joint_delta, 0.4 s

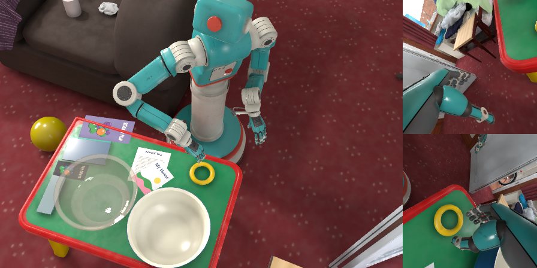R joints 11 71 -21 124 66 -51 -14, 297 -193 546, -8 -9 -99, 64 76 -12, 38, tips 10 7 83, 14 55 83, 3 55 83, -8 55 80, -18 56 72. L joints 9 10 -36 130 -18 -89 34, 305 45 542, 0 0 -100, -100 0 0, 63, tips 10 8 81, 14 -69 82, 3 -70 83, -8 -70 80, -19 -69 68. Torso joints 76. Camera 939 -472 1838, -47 22 -85, 39 92 2

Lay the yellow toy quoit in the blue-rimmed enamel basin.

R484546527539505525532500t500500500i500500500m500500500r500500500l501500499 L497478508537477482467500 T456
